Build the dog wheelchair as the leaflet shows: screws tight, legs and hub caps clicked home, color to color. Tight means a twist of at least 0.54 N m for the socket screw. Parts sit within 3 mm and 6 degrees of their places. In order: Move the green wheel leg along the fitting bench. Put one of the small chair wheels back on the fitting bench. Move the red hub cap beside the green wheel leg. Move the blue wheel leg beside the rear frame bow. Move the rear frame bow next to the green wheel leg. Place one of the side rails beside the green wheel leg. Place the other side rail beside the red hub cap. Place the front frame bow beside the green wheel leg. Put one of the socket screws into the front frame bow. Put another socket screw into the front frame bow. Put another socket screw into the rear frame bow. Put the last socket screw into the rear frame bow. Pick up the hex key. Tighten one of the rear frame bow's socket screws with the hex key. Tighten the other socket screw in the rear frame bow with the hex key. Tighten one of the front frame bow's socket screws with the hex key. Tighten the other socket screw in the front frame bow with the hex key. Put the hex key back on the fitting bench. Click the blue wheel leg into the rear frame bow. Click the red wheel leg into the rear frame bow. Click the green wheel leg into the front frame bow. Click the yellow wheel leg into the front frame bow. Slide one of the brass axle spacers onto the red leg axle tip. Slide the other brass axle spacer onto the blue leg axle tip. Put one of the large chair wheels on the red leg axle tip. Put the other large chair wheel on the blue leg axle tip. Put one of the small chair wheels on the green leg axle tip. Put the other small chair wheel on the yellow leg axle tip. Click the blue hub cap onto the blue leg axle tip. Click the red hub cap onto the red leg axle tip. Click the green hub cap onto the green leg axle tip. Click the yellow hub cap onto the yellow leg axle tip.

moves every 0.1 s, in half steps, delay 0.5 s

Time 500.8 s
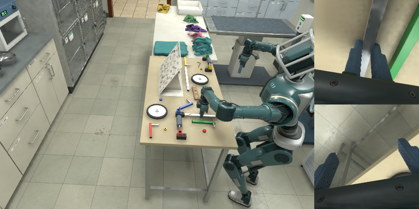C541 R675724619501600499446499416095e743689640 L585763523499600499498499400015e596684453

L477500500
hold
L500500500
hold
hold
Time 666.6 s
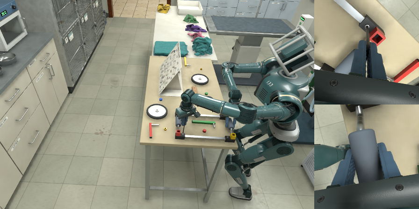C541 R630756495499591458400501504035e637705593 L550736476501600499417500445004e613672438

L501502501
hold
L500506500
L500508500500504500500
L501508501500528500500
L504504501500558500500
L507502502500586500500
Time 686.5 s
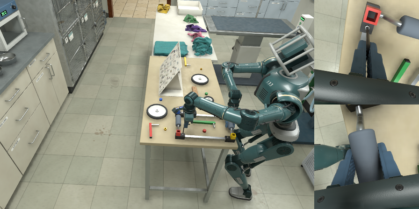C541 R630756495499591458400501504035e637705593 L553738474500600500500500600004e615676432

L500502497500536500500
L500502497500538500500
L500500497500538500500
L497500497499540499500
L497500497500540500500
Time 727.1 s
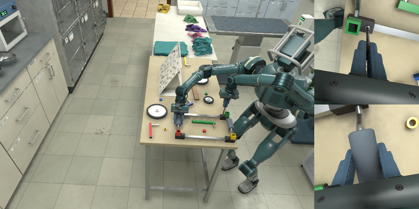C541 R546757499498591458400501507035e594705580 L624737524500600498402500519004e660649468

L500502492500616500500
L499502493500616500500
L499502493500614500500
L496502493500614500500
L494502494500616500500
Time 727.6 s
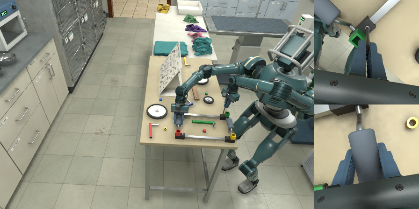C541 R546757499498591458400501507035e594705580 L625737522499600499469500595004e657657459

L493502496501616499500
L492502497501614499500e494524491
L493502498500614500500
L493502501499616501500
L491502503500616500500
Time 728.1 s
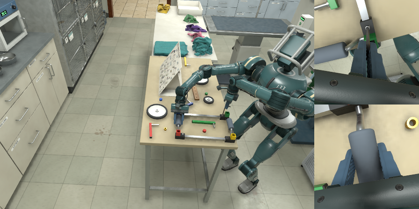C541 R546757499498591458400501507035e594705580 L625738520499600501577501564004e655666453

L491502503500616500500
L494502506500616500500
L496502507500616500500
L496502507500616500500
L498502507500614500500e494512508
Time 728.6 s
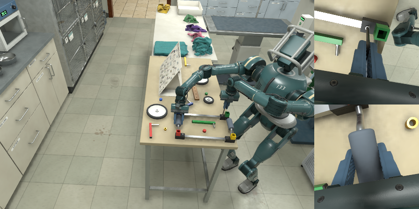C541 R546757499498591458400501507035e594705580 L623738520501600501593499463004e653673452

L500502508500614500500
L501502507500606500500
L501500507500592500500
L501496504500552500500
L500492500500512500500
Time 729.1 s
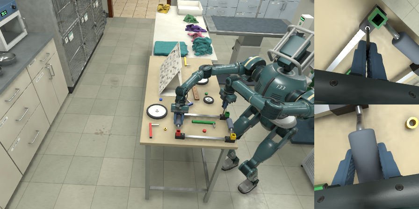C541 R546757499498591458400501507035e594705580 L622738521502600500522500402004e651678453

L499488499500490500500
L499488499500480500500
L499492499500460500500
L499498496500438500500
L499500493500416500500
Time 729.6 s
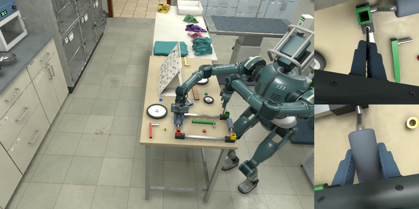C541 R546757499498591458400501507035e594705580 L622738523502600498450500413004e650680455

L500500492500398500500e507482490
L502500493500388500500
L503500494500386500500
L506500494500386500500
L506500494500388500500
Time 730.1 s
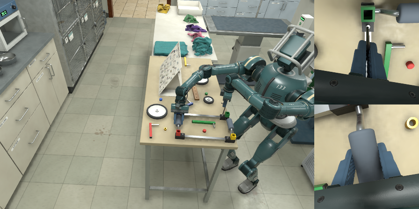C541 R546757499498591458400501507035e594705580 L621736522502600499486499401004e651678454

L507500496500388500500
L507500496500386500500e510470499
L507500499500384500500
L507500502500386500500
L508500503500388500500
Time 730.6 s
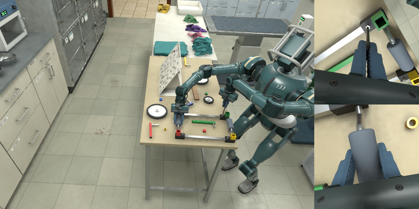C541 R546757499498591458400501507035e594705580 L622736520501600501584499446004e653673452

L507500504500386500500
L506500506500386500500
L506498506500386500500
L504498507500388500500e511464523
L501500507500388500500e511462528
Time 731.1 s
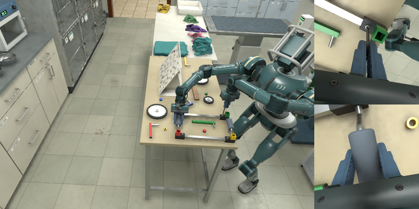C541 R546757499498591458400501507035e594705580 L624736520500600501592500538004e655665453

L498500507500386500500
L497500508500386500500
L497500508500388500500
L496500507500386500500
L493500504500386500500
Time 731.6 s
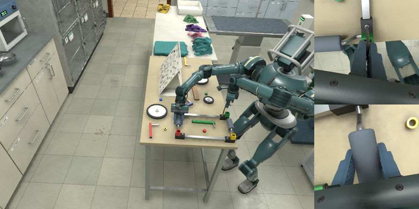C541 R546757499498591458400501507035e594705580 L625736521498600500513500599004e658656458

L493500504500388500500
L494500503500396500500
L494502500500410500500
L497502500500446500500
hold
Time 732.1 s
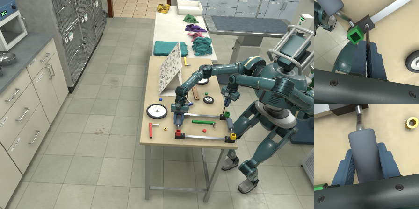C541 R546757499498591458400501507035e594705580 L624736523499600499419500559004e660649466

L500500500
L500500500501500499500
hold
L500500500500500500500
L500502500
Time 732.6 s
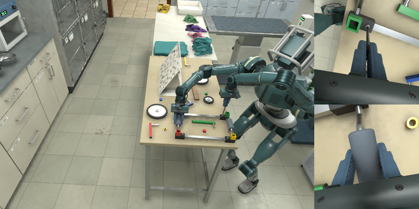C541 R546757499498591458400501507035e594705580 L623736524500600498401499489004e663644472

L501504499
L501508499
L501510499500504500500
L501508499500528500500
L503504500500558500500
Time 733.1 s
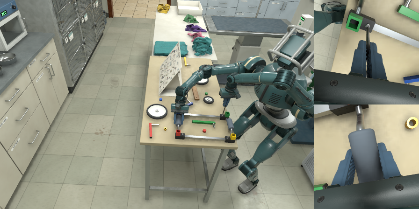C541 R546757499498591458400501507035e594705580 L623736524500600499401500489004e663645472

L504502499500586500500
L506502497500604500500
L507502496501614499500
L506502494501614499500
L504502493501614499500
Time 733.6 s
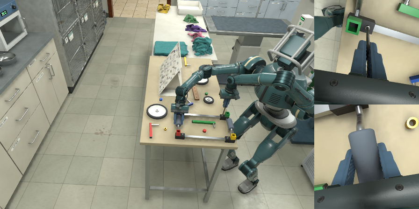C541 R546757499498591458400501507035e594705580 L624737523500600498402500519004e661646470

L503502492501614499500
L502502493500614500500
L500502492500614500500
L499502493501614499500e493528476
L496502493501614499500
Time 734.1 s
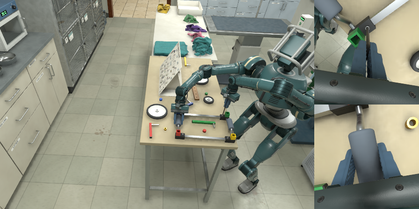C541 R546757499498591458400501507035e594705580 L625738522499600499458500591004e658654461

L494502494500614500500
L494502494500614500500
L493502496500614500500
L492502497500614500500
L492502500500614500500
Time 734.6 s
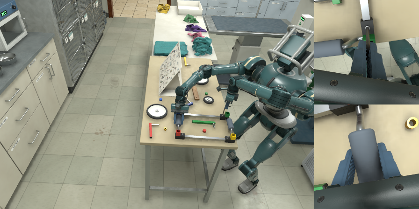C541 R546757499498591458400501507035e594705580 L625738520499600500567500575004e656662454

L493502501500614500500
L491502503500614500500e493520504
L493502504500614500500e493518507
L494502506500614500500e493518507
L496502507500616500500e491518511
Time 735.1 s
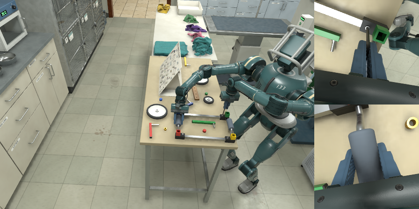C541 R546757499498591458400501507035e594705580 L623738519500600501599500488004e654671451

L497502508500614500500e493516510
L498502507500612500500
L501502507500606500500
L501500507500590500500
L501496504500550500500
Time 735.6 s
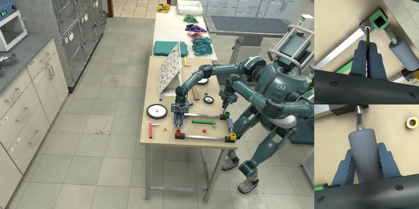C541 R546757499498591458400501507035e594705580 L622738521502600500538500407004e652676453

L500492500500512500500
L499488499500490500500
L499488499500480500500
L499492499500462500500
L499498496500444500500
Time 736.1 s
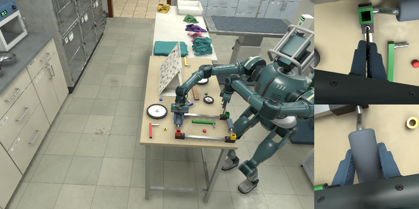C541 R546757499498591458400501507035e594705580 L622738522502600499457500410004e651679454

L500502494500422500500
L502500493500404500500
L502500493500396500500
L502500493500396500500e509478492
L503500494500396500500
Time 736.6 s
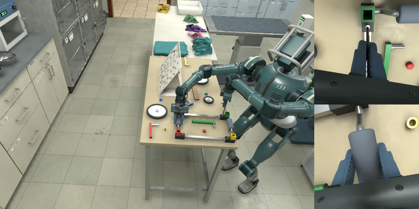C541 R546757499498591458400501507035e594705580 L621736522502600499483500401004e651677454

L506500494500396500500
L507500496500396500500
L507500496500396500500
L507502499500404500500
L506502500500418500500
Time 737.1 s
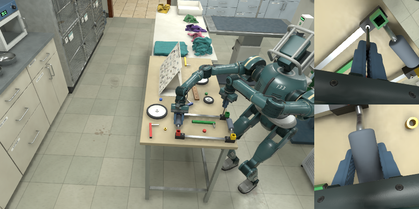C541 R546757499498591458400501507035e594705580 L622736520502600501570499428004e653673452

L503502500500450500500
hold
hold
hold
L500502500
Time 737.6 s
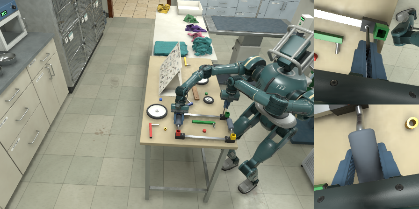C541 R546757499498591458400501507035e594705580 L624736519500600501599500515004e654668452

hold
L501506499
L500508500500502500500
L499508499500512500500
L499504499500520500500e499500504
L500502500500514500500
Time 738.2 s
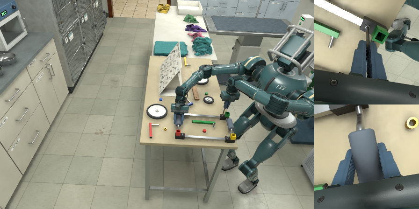C541 R546757499498591458400501507035e594705580 L624737519500600501598500518004e655668452

hold
hold
L500502500499510499500
L497502500500522500500
L497502500500530500500
